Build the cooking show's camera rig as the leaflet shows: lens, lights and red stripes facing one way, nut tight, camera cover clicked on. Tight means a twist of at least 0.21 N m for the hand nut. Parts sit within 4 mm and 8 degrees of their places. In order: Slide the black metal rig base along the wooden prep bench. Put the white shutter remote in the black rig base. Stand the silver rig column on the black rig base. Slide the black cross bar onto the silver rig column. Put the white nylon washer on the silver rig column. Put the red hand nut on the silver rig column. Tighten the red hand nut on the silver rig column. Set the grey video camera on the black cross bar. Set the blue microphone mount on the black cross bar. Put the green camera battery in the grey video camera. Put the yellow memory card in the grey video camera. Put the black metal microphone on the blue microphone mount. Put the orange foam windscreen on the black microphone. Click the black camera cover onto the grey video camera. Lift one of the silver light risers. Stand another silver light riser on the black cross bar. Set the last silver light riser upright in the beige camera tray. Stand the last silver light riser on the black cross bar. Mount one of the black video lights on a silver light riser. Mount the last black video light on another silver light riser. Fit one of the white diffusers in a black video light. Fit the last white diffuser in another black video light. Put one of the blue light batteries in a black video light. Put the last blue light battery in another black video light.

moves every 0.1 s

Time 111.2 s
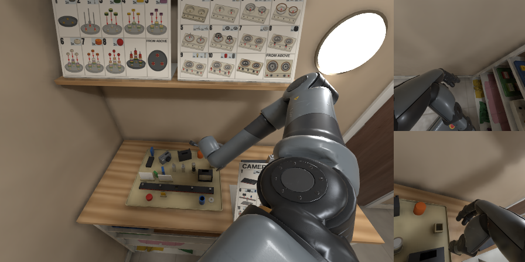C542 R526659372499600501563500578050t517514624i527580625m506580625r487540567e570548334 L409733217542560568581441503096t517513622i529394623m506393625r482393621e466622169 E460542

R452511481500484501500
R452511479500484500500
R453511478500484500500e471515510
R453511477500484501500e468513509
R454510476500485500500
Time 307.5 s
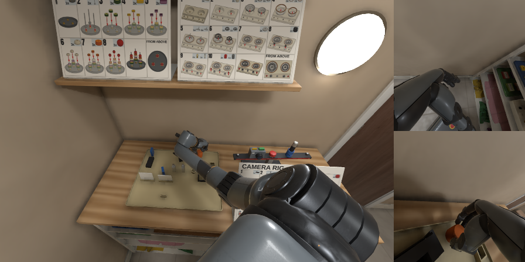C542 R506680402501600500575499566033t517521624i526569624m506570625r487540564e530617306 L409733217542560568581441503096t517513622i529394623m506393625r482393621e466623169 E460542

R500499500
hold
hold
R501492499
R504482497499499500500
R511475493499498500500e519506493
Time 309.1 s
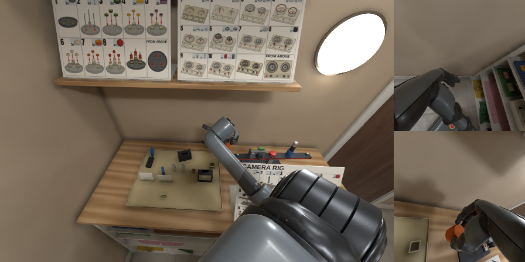C542 R543641379502600501561498579032t517521624i526569624m506570625r487540565e566622282 L409733217542560568581441503096t517513622i529394623m506393625r482393621e466623169 E460542

R542470483499494499500
R545473485500494499500
R546475487500493499500
R549480489500493499500
R551484491500493499500e522487479
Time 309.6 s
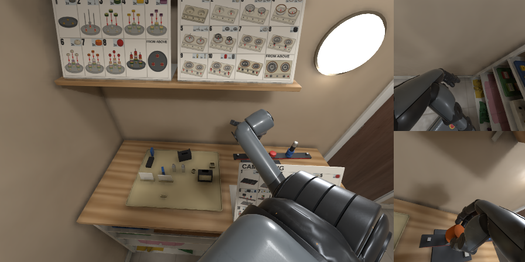C542 R568626371503600501550498586032t517521624i526569624m506570625r487540565e579617271 L409733217542560568581441502096t517513622i529394623m506393625r482393621e466623169 E460542

R553487494500493499500e521486482
R553488497500493499500
R553488500500493500500
R553488503500493500500
R552489505500493499500
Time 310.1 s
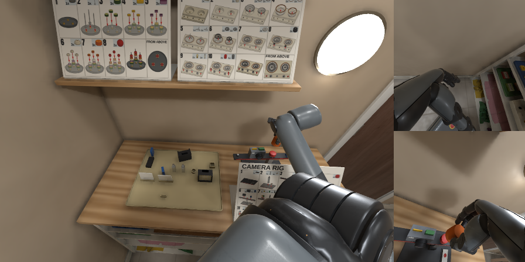C542 R597620370503600500538499593032t517521624i526569624m506570625r487540565e589610265 L409733217542560568581441502096t517513622i529394623m506393625r482393621e466623169 E460542

R550489506501493499500
R543492505501494499500
R534495504500495499500
R523497503500497499500
R514498502
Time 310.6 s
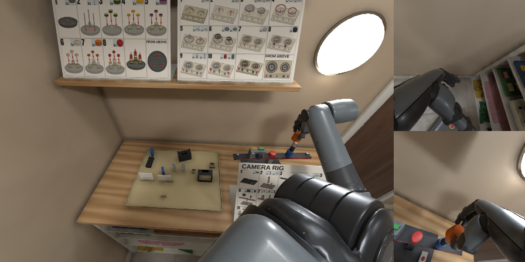C542 R618616372504600501528498596032t517521624i526569624m506570625r487540565e595604267 L409733217542560568581441502096t517513622i529394623m506393625r482393621e465623169 E460542

R506499501501499500500
R503500501
hold
hold
hold
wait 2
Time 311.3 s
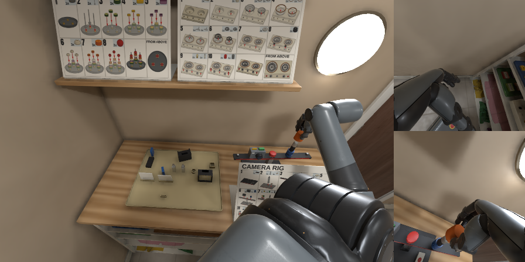C542 R620616372503600502527497596032t517521624i526569624m506570625r487540565e595603267 L409733217542560568581441503096t517513622i529394623m506393625r482393621e466623169 E460542

R501504499
R501509498
R501510498
R501508500
R500506500
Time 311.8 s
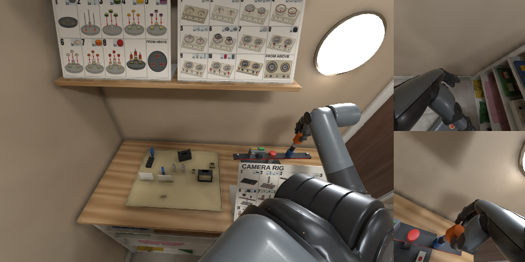C542 R620619372503600502527497596032t517521624i526569624m506570625r487540565e594605266 L409733217542560568581441503096t517513622i529394623m506393625r482393621e466623169 E460542

R500505500
R500504500
R500504500
R500504500
R500504500
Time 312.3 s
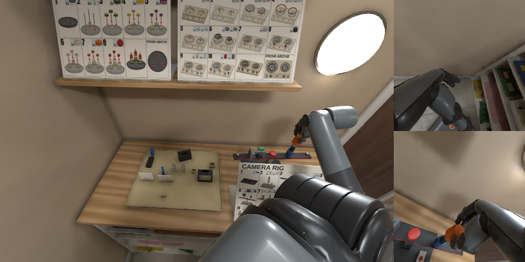C542 R621622372504600502527497596032t517521624i526569624m506570625r487540565e594605265 L409733217542560568581441503096t517513622i529394623m506393625r482393621e466623169 E460542

R500503500
R500503500
R500503500
R500502500
R500501500
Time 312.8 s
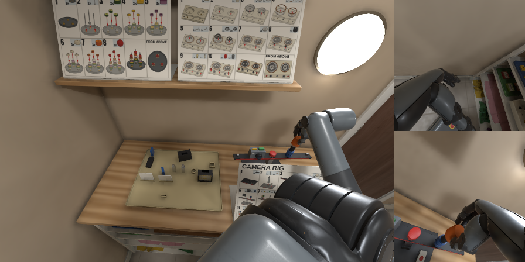C542 R621624372503600502527497596032t517521624i526569624m506570625r487540565e593606265 L409733217542560568581441503096t517513622i529394623m506393625r482393621e466623169 E460542

hold
hold
R501503501500500501500
R501505501
R501506500
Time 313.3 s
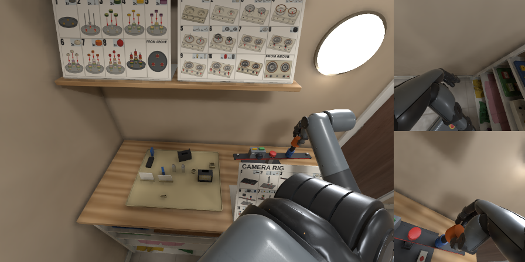C542 R621625372503600502527498596032t517521624i526569624m506570625r487540565e593606265 L409733217542560568581441503096t517513622i529394623m506393625r482393621e466623169 E460542

R500507500
R500507500
R500507500
R500507500
R500506500
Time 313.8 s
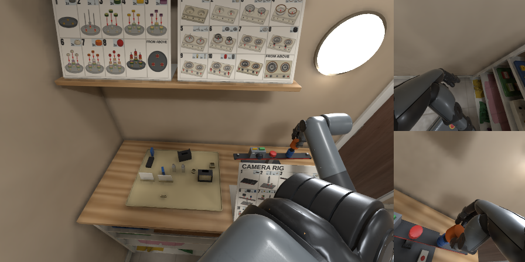C542 R621629372503600502527498596032t517521624i526569624m506570625r487540565e592607265 L409733217542560568581441503096t517513622i529394623m506393625r482393621e466623169 E460542

hold
R500501500
hold
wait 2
Rt500501500
Rt500501500
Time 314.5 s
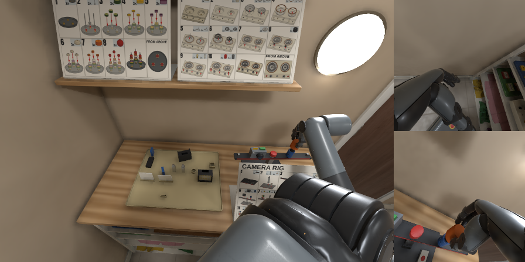C542 R621630372503600502527498596033t516520624i526569624m506570625r487540565e592607265 L409733217542560568581441503096t517513622i529394623m506393625r482393621e466623169 E460542

Rt500499500i500501500m500501500
Ri500502500
Rt500498500i500503500m500502500
Rt500497500i500503500m500503500
Rt500495500i501506500m500507500
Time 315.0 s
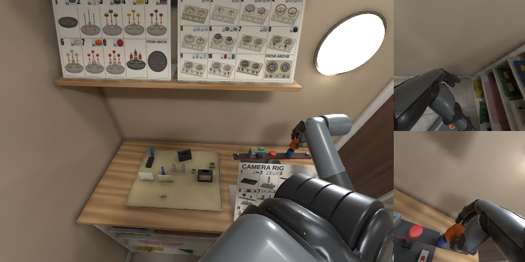C542 R621630372503600502527498596039t516518624i526572624m506573625r487540565e592607264 L409733217542560568581441503096t517513622i529394623m506393625r482393621e466623169 E460542

Rt500495500i501508500m500508500r500500501
hold
Rr500500501
Rr500500501
hold
R500499500
R500492500
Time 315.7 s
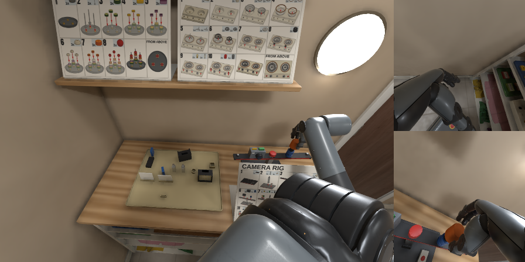C542 R621630372503600502527498596050t516513624i527580624m506580625r487540566e592607265 L409733217542560568581441503096t517513622i529394623m506393625r482393621e466623169 E460542

R499483500
R494475500500499500500
R487472500500497500500
R471482500500493500500
R456496500500490501500t501503500i500497501m500497500e499502495
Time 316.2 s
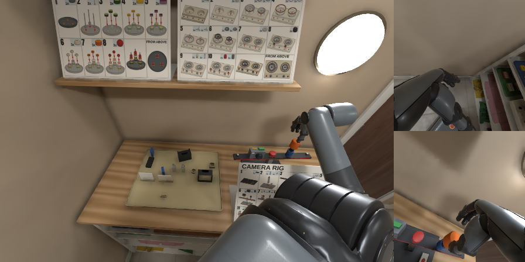C542 R614618372503600502522497598050t516513624i527580624m506580625r487540566e594605266 L409733217542560568581441503096t517513622i529394623m506393625r482393621e465623169 E460542

R449505499500488501500t501504499i500499500m500498499r500500499
R448509499499488500500t500502500i500498500m500498500r500500501
R448510499499488500500t500503500i500498500m500498500r500500499
R448510499500487501500t500502500m500498500r500500498
R448509499500487501500t500501500i500499500m500499500r500500501
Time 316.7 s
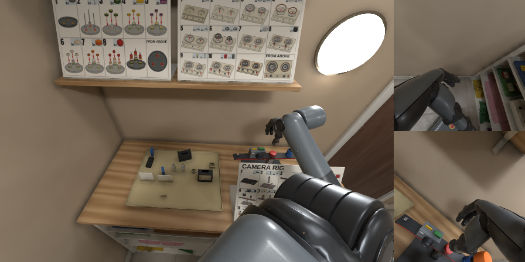C542 R586623372502600502499498600043t517517624i526577625m506577625r487540566e591608264 L409733217542560568581441503096t517513622i529394623m506393625r482393621e466622169 E460542

R448509499500488501500t500499500r500500501
R448509499500488501500i500501500
R448509499500487501500
R449510499499487501500
R449510500499487500500
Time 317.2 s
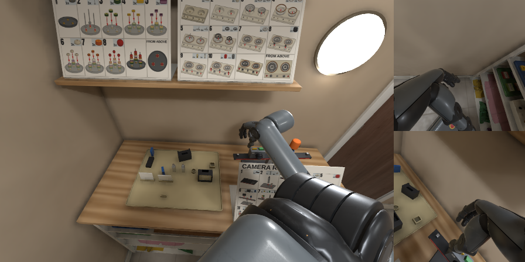C542 R557628372501600502475498597044t517517624i526577625m506577625r487540567e588611267 L409733217542560568581441503096t517513622i529394623m506393625r482393621e466623169 E460542

R449509500500487500500
R448509500500487501500
R448510501500487501500
R448510501500487501500
R449510501500487501500
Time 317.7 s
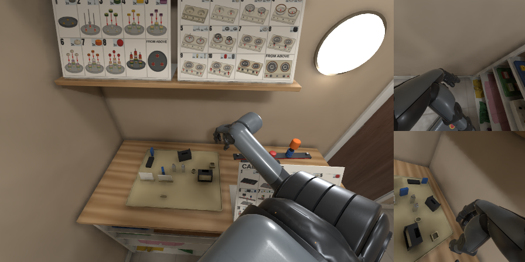C542 R528633373500600502452499588044t517517624i526577625m506577625r487540567e583614277 L409733217542560568581441503096t517513622i529394623m506393625r482393621e466623169 E460542

R449510502500487500500
R449510503500487500500
R449510504500487501500
R448510504499486501500
R449510505500486501500
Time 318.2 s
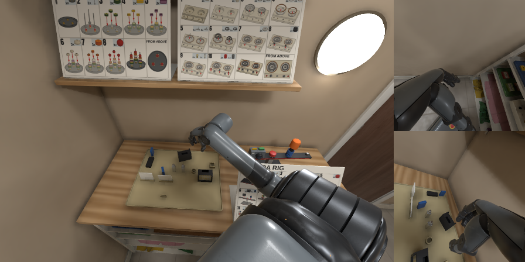C542 R500639375500600501431500573044t517517624i526577625m506577625r487540567e573615292 L409733217542560568581441503096t517513622i529394623m506393625r482393621e466622169 E460542

R449510506500486501500
R449510507500486500500
R449510508500486500500
R449511508500486501500
R449511509500486501500
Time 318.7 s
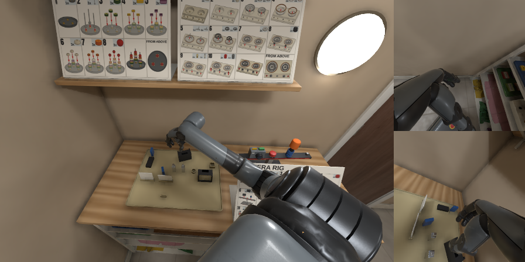C542 R472645379500600500414500552044t517517624i526577625m506577625r487540567e557614308 L409733217542560568581441503096t517513622i529394623m506393625r482393621e466622169 E460542

R450511510500485501500
R450511511500485501500
R450512511500485501500
R451512511500485501500
R454510511500486501500
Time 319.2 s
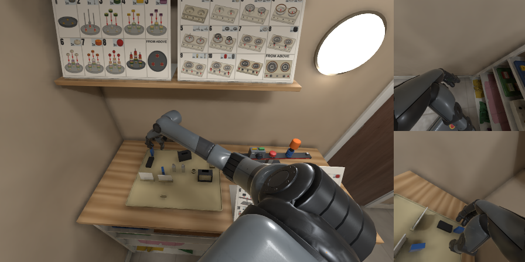C542 R445652385500600499403500525044t517517624i526577625m506577625r487540567e533606320 L409733217542560568581441503096t517513622i529394623m506393625r482393621e466622169 E460542

R461508510500488501500
R470507508501491500500
R480505505501494500500
R489503502500496501500
R495501501
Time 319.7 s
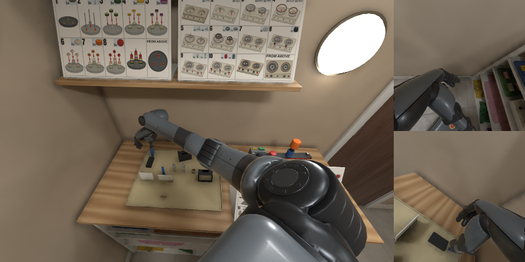C542 R431655389500600499400500510044t517517624i526577625m506577625r487540567e514595325 L409733217542560568581441503096t517513622i529394623m506393625r482393621e466622169 E460542

R498500501
R499500501
hold
hold
hold
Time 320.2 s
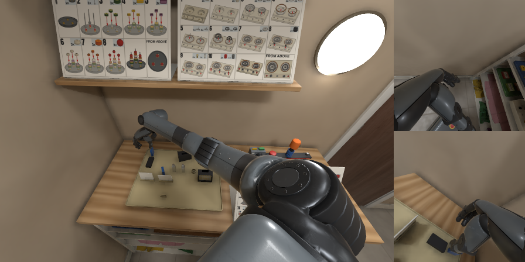C542 R430655390500600499400500509044t517517624i526577625m506577625r487540567e512594325 L409733217542560568581441503096t517513622i529394623m506393625r482393621e466622169 E460542

hold
R500502500 L500502500
R500508500e498507499 L500507500e500507500
R500515500e499517499 L500515500e501516500
R500522500e500522499 L500522500e500521500
